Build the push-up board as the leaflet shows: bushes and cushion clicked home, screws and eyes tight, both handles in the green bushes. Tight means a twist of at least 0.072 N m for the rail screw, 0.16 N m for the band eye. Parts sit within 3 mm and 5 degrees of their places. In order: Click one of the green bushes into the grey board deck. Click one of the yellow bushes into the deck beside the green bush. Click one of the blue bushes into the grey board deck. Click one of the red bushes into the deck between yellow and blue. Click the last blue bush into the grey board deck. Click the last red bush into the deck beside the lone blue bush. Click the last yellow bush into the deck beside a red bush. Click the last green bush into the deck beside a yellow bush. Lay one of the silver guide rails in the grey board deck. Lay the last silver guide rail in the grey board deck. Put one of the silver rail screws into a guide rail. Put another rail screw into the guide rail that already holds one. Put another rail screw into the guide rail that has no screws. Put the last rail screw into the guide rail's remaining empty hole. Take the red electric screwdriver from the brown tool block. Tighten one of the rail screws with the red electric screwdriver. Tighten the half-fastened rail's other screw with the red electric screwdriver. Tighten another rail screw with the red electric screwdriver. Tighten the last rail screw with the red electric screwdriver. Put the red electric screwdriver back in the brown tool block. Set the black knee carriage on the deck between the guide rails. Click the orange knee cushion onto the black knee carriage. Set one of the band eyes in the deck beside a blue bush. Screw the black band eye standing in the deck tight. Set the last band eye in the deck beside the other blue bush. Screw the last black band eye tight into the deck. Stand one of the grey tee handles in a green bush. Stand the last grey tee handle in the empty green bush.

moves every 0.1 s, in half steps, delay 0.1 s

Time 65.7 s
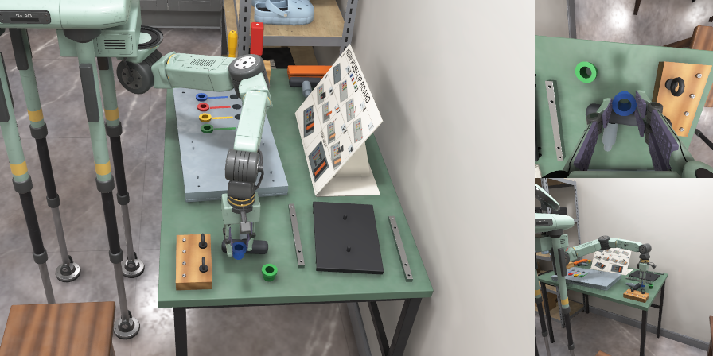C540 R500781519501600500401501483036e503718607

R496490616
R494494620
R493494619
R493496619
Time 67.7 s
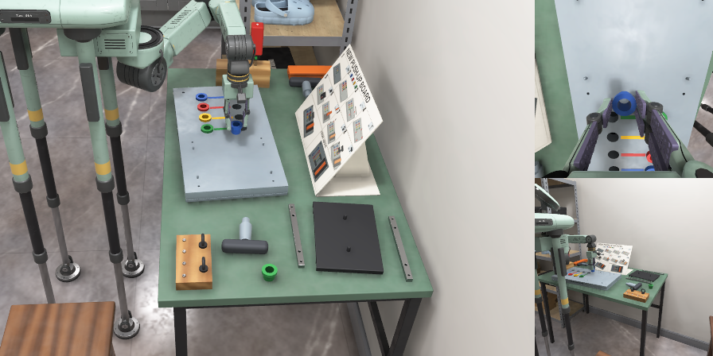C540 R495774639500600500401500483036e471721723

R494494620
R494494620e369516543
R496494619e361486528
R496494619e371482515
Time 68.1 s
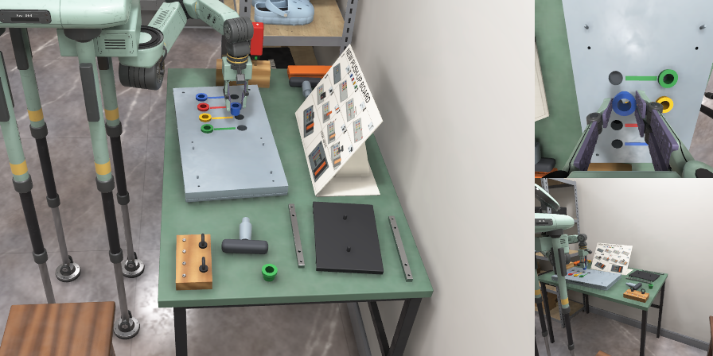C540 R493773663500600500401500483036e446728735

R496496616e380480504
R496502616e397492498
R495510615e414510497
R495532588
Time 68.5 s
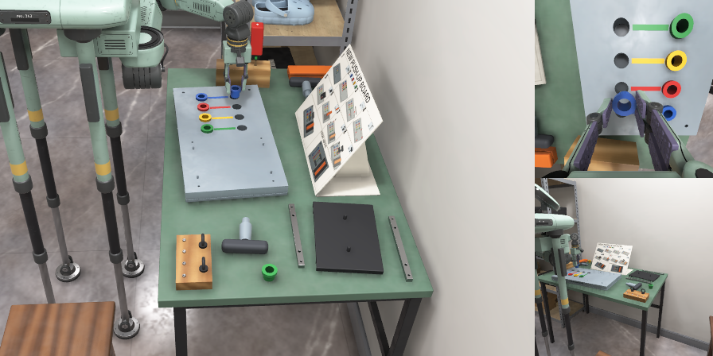C540 R493773687500600500401500483036e421724737

R498548554
R501540523
R501518507
R500504500
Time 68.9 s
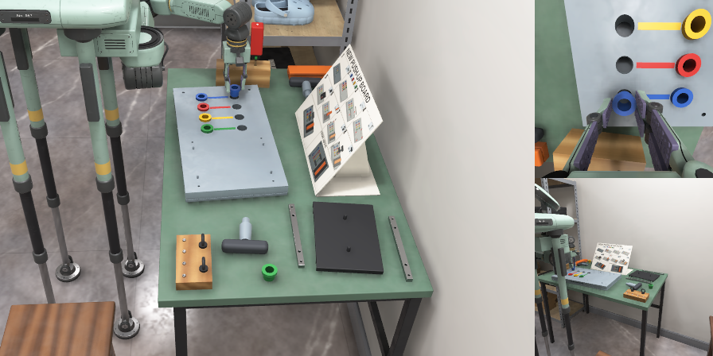C540 R492780697500600500401500483036e412730737

hold
hold
R502506499
R500510497
R499512498
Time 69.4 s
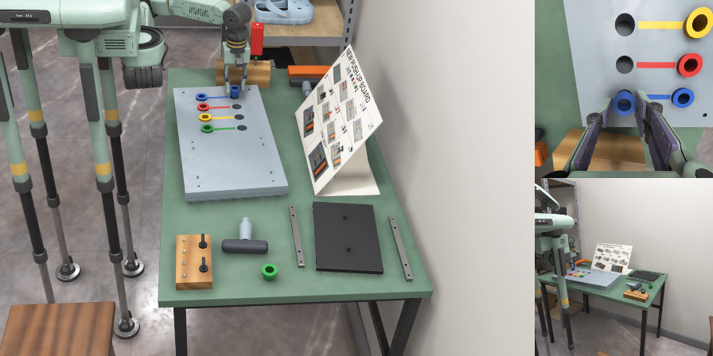C540 R492780697500600501401500483036e412731737

R500510500
hold
R500502500
hold
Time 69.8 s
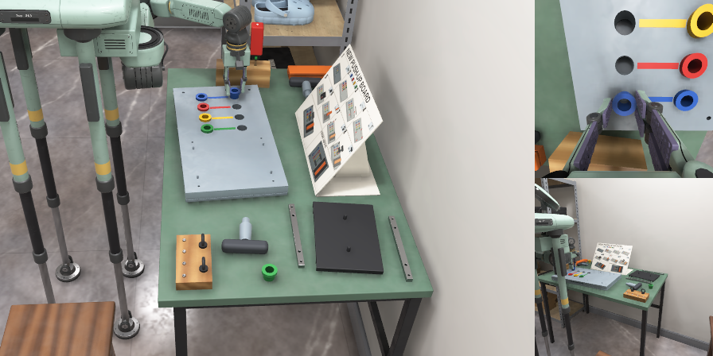C540 R492783697500600500401500483036e412732737

hold
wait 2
R500516500
R500530500
R500526500
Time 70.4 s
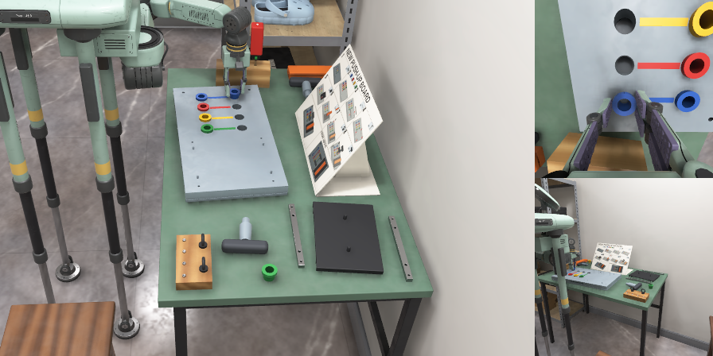C540 R492785697500600500401500483036e412732737

hold
hold
R500502500500500500512
R500500500
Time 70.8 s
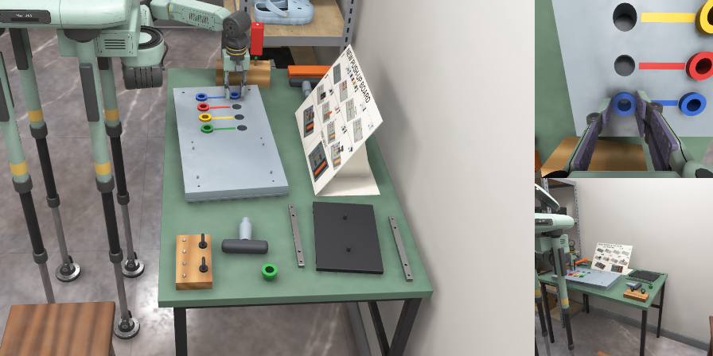C540 R492787697500600500401500483036e412734737

hold
R500496500
R498492501
R498488501
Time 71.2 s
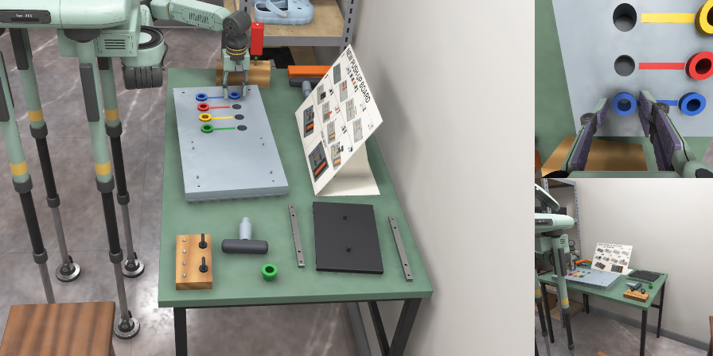C540 R492786697500600501401500483048e412734737

R498490501
hold
hold
hold
R500500500500500500472
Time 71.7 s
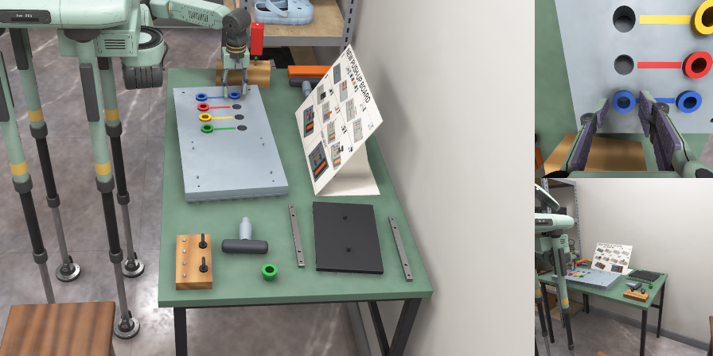C540 R492785697500600500401500483048e411733737

hold
hold
R500504500
R500510500
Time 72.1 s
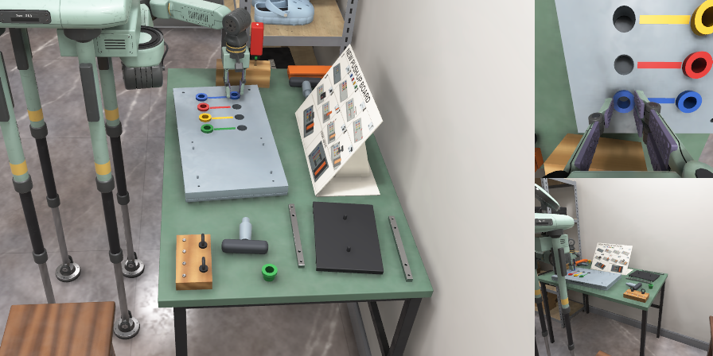C540 R492785697500600500401500483028e411733737

R500516500
R500522500
R500530500
R500530500
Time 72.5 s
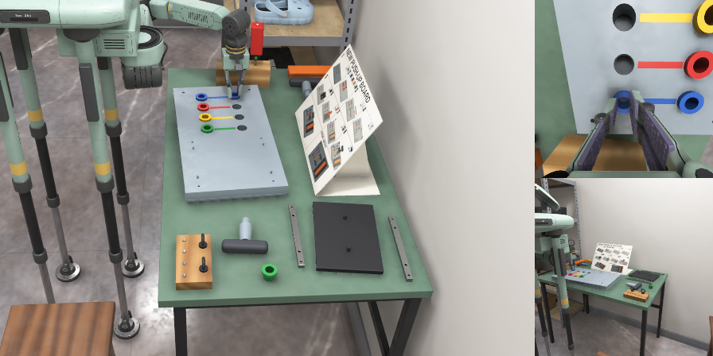C540 R492786697500600501401501483020e411733737

hold
hold
R500514500
R500500500
R500498500
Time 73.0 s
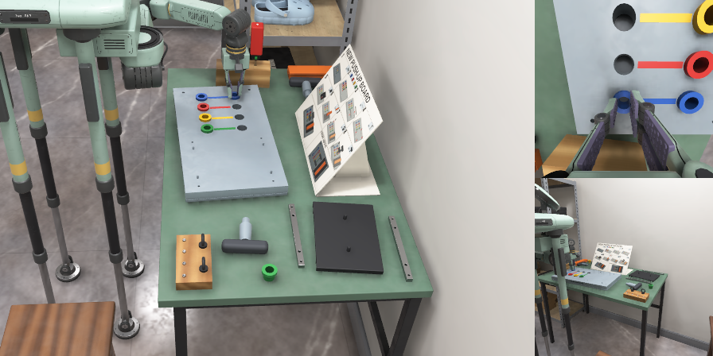C540 R492786697500600500401500483020e411733737

hold
R500498500
R500498500
R500498500500500500532
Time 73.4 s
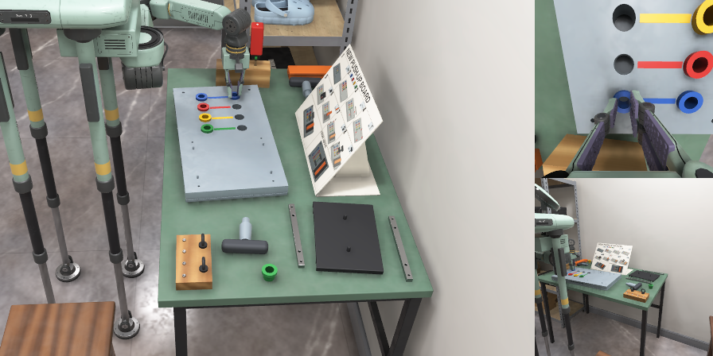C540 R492785697500600500401500483020e411733737

R500498500
R502498499
hold
R500502500
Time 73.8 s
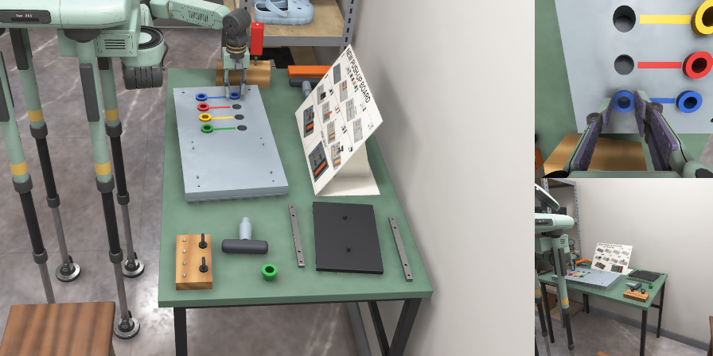C540 R492785697500600500401500483041e411733737

R501510502
R500516500
R500512500
hold
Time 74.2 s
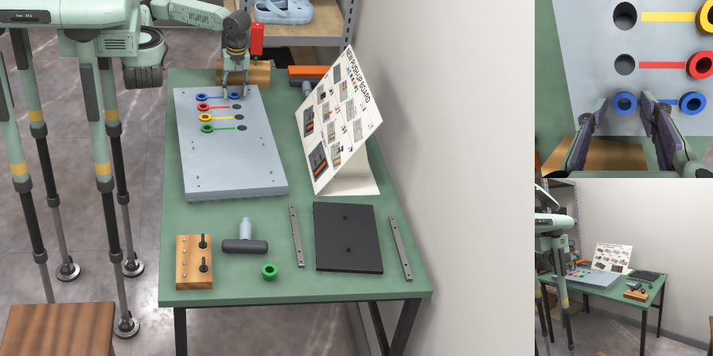C540 R492787697500600500401500483052e412734737

hold
hold
R500500500500500500474
hold
hold
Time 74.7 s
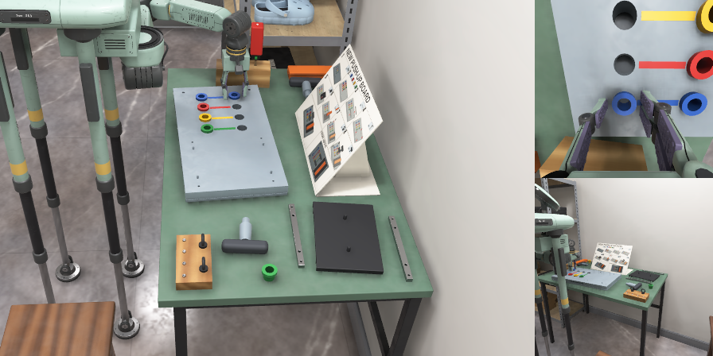C540 R492787697500600500401500483049e411734737

hold
hold
hold
hold
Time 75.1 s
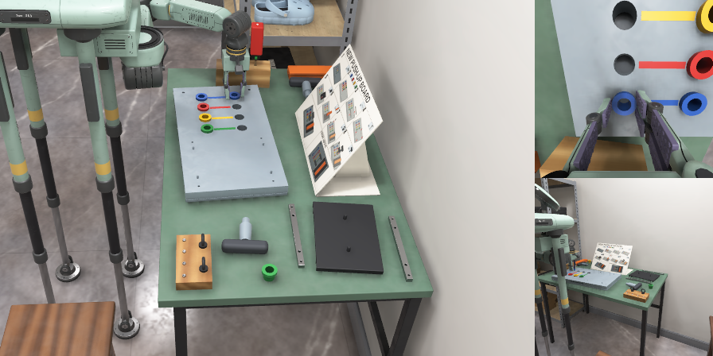C540 R492787697500600500401500483037e411734737

hold
hold
R500496500
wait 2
R500494500500500500518
hold
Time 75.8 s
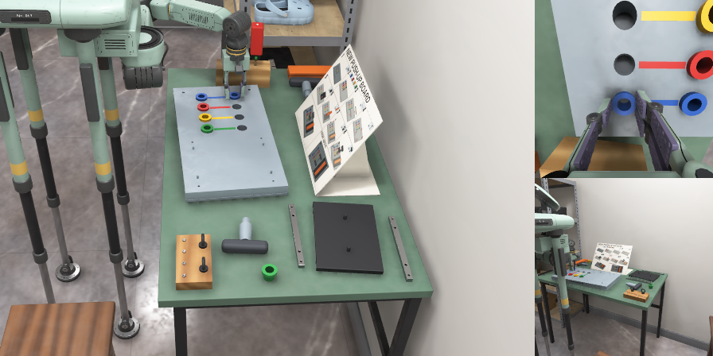C540 R492787697500600500401500483036e411734737

R500494500
R500496500
R500490500
R504484502500502500500
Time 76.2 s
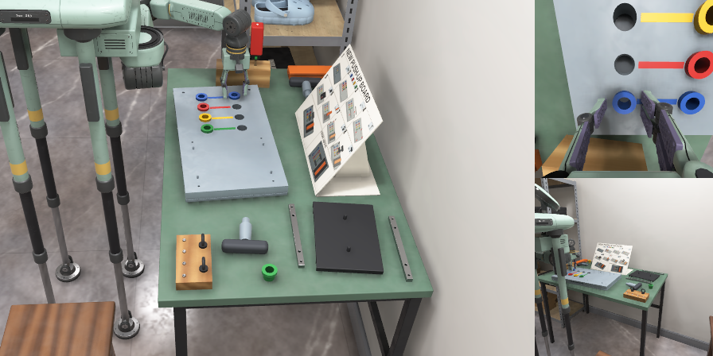C540 R492786697500600500401500483055e411733737

R533476511500504500500
R563470522503504500500
R592480532503506500500
R606494536504508499500
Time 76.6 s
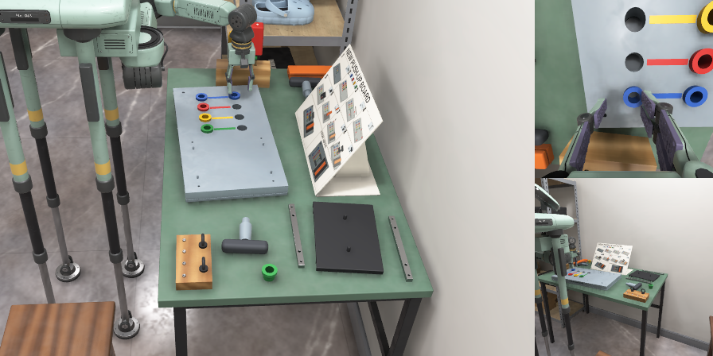C540 R498781700500600501401500485055e417730738

R612504539506510500500
R612504539507508499500
R610504538506508498500
R612504539506508498500
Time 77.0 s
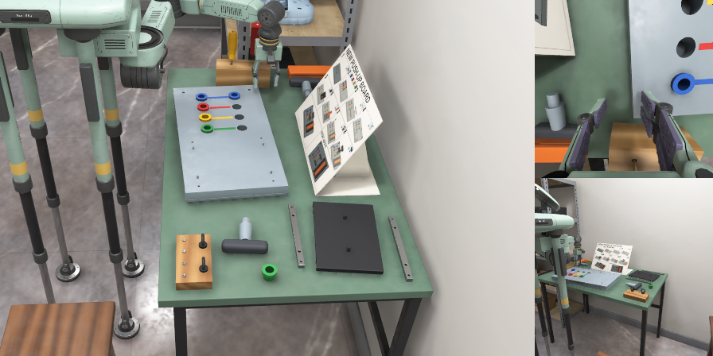C540 R520781707499600504400499491055e437728737

R613504541506510498500
R614504539506510498500
R613504538506510498500
R612504536507510499500
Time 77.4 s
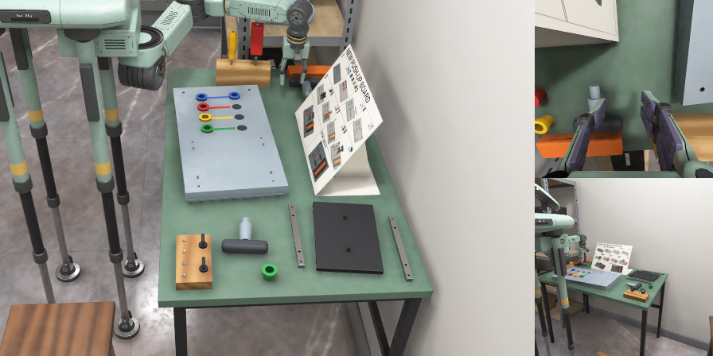C540 R546781716499600507400499498055e461728730

R615504534509510498500
R614504529509510498500
R617504521507510496500
R616506510
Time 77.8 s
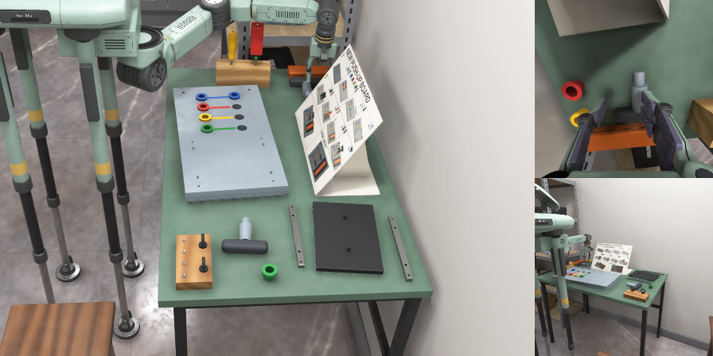C540 R566782722499599510400499505055e477728721

R603514486506506498500
R581520466506506498500
R551518470
R522510489
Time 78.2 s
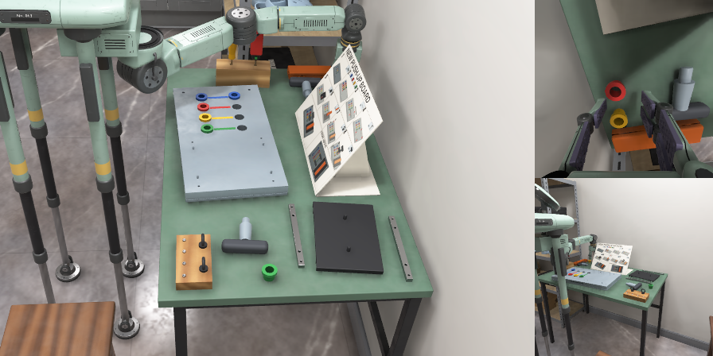C540 R587784720500599512400499509055e497730702

R503504503503500497500
hold
hold
hold
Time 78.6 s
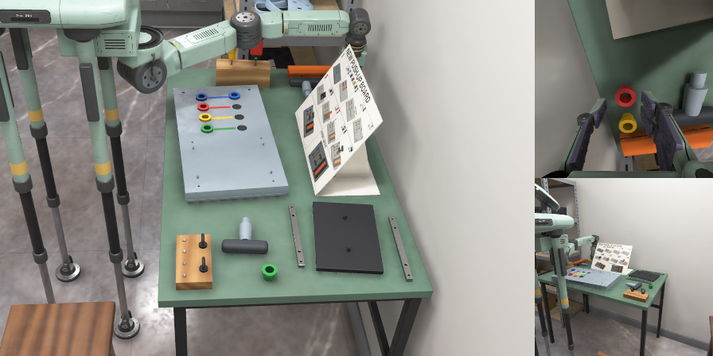C540 R589786718501599514400500510055e499731700

R497524503
R494542502
R494538502
hold
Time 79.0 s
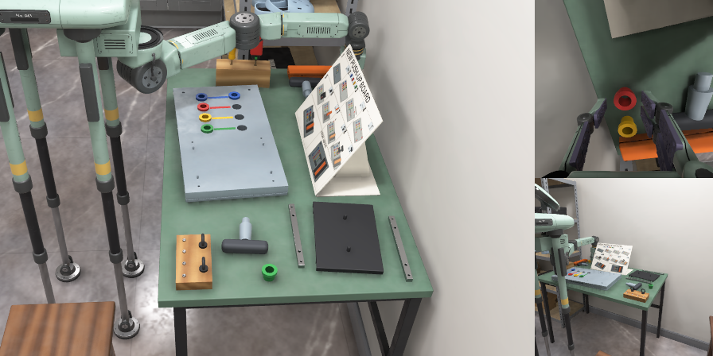C540 R589790718501599514400500510055e498733701

hold
hold
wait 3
R500500503
hold
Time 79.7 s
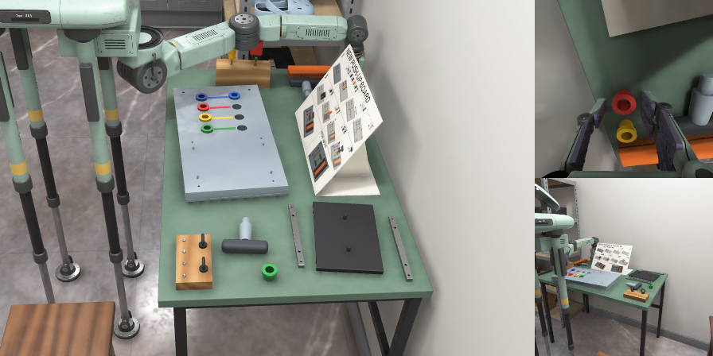C540 R589791718501599514400500510055e498734702

hold
hold
R500500500500500500470
hold
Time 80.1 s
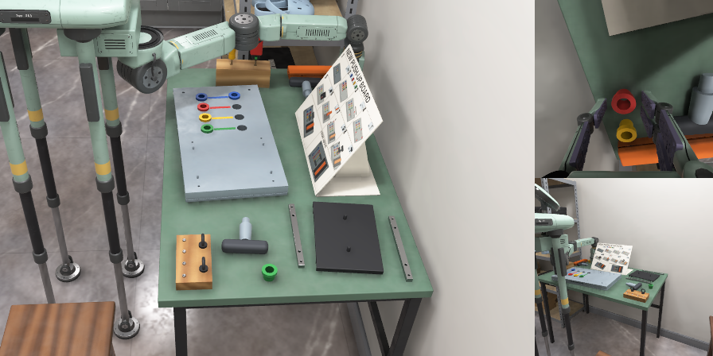C540 R589791719501599514400500510054e498734702

hold
hold
hold
hold
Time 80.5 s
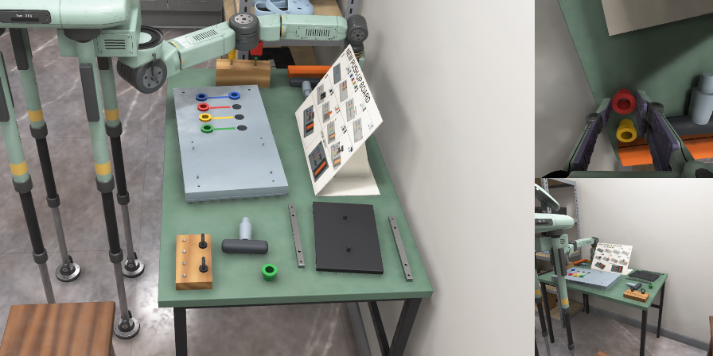C540 R589791719501599514400500510038e498734702

hold
hold
R498494501
R494466505
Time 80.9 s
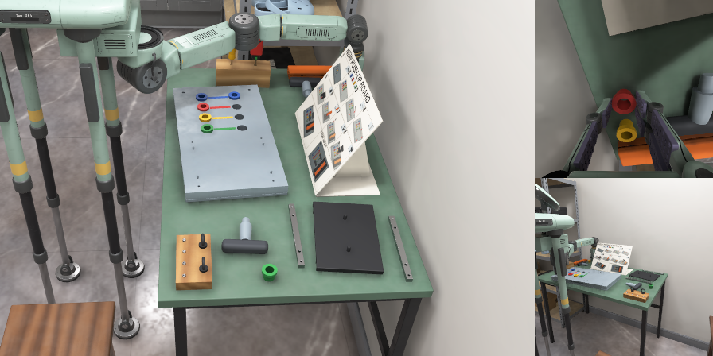C540 R589791719501599514400500510037e498734702

R483438514
R461438538
R439460554
R415482551
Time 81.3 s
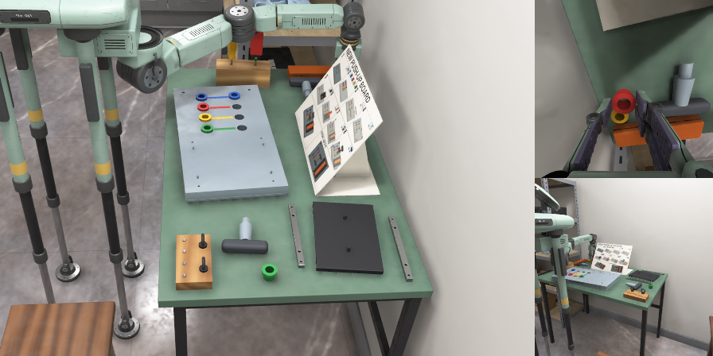C540 R583781724502599515400500510037e494729706

R401492526e402496585
R395496494e397500577
R395498471
R400498456
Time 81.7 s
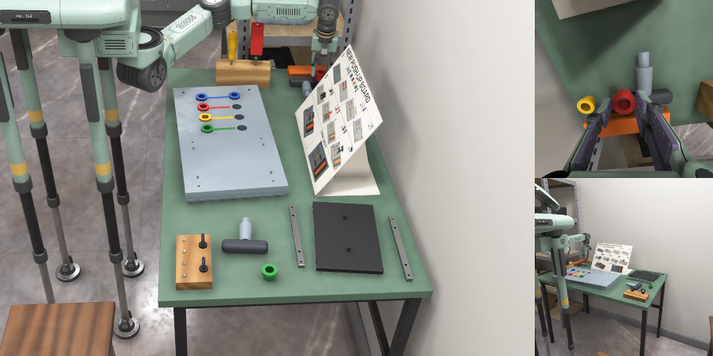C540 R563779727503599515401501510037e474727723

R404498448
R407498443
R406498438
R407498437
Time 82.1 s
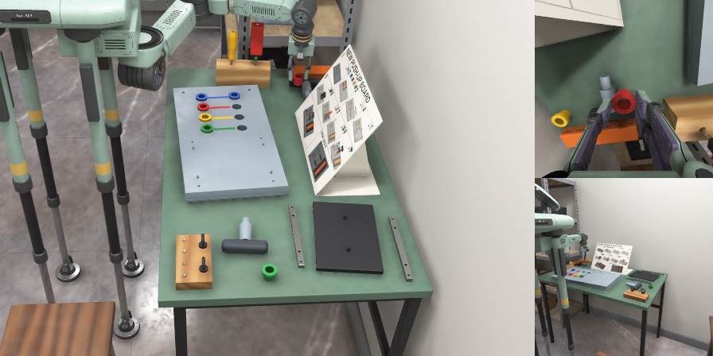C540 R544779717503599515401501510037e457725731

R408498434
R410498434
R412498436
R410498437e452502509
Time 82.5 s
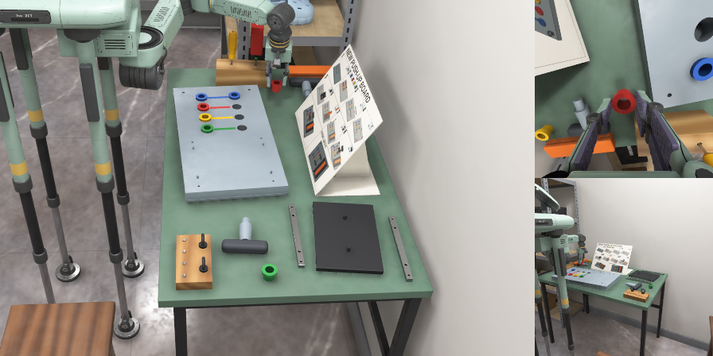C540 R524778704502599515400501510037e444724735

R409498436
R409498433
R410498434
R420506442
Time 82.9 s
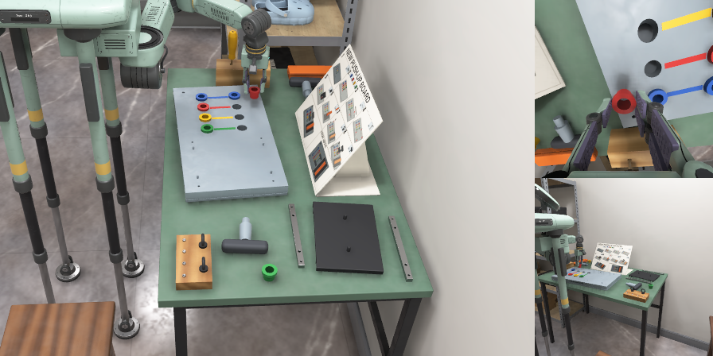C540 R506778691502599515400501510037e434723736

R429514450
R459516470
R484510487
hold
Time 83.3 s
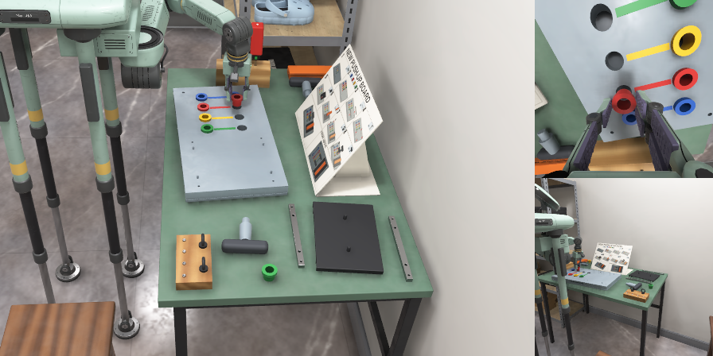C540 R494780683502599515400500510037e428723737

hold
hold
R502504499
R502510499
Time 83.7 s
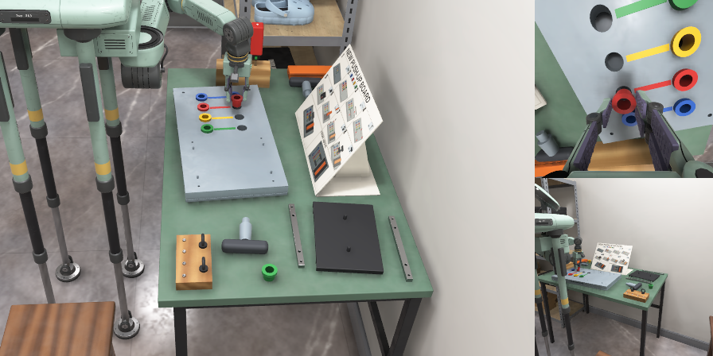C540 R494780683501599514400500510037e429723737

R500512497
R500510500
R500506500
hold
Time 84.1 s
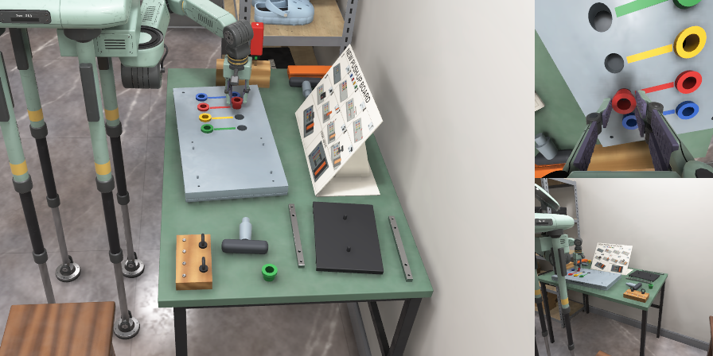C540 R494782682501599514400500510037e429724737

hold
hold
R500516500
R500530500
R500526500
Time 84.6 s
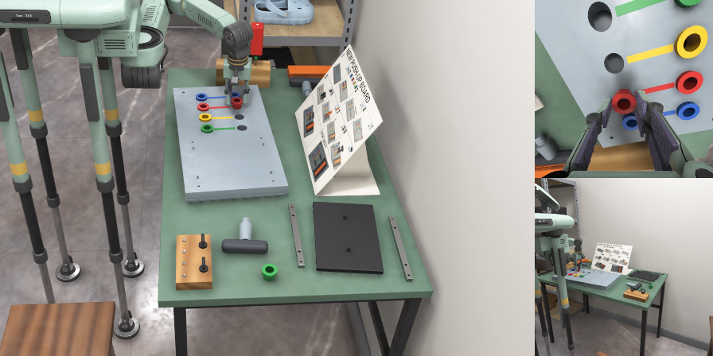C540 R494783682501599514400500510037e429725737

hold
hold
R500502500500500500511
R500500500
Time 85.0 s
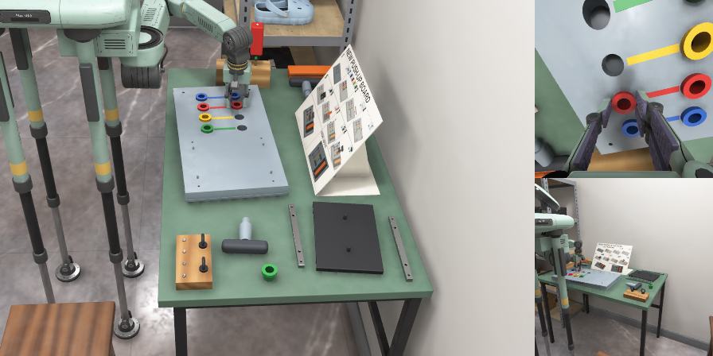C540 R494786682501599514400500510037e429726737

hold
R500496500497500500500
R500492503486500502500
R500488506473500502500
